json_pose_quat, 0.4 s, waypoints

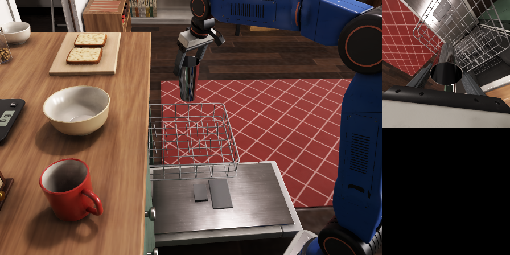R 1000 -167 834, 33 -4 -94, 14 99 0, 85. Camera 344 615 1398, 48 -60 -64, -76 -64 4
{"arm": {"position": [1.000, -0.167, 0.834], "rotation": [0.169, 0.069, 0.983, -0.010], "gripper": 0.085}}

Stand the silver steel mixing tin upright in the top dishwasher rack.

{"arm": {"position": [1.030, -0.204, 0.743], "rotation": [0.172, 0.086, 0.981, -0.017], "gripper": 0.075}}
